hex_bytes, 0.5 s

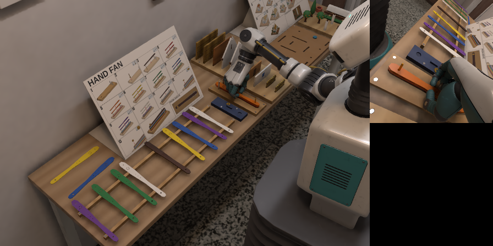R 206 1065 1188, 4 100 -3, -66 0 -75, 2, tips 18 34 106, 18 57 108, 6 44 70, -10 41 62, -22 39 56. Base. Camera 1866, 0 72 70, 100 0 0

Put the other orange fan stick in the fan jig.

80380B7D0800800800E787FF7BB8137F786980E800800800800800800800800800800800800
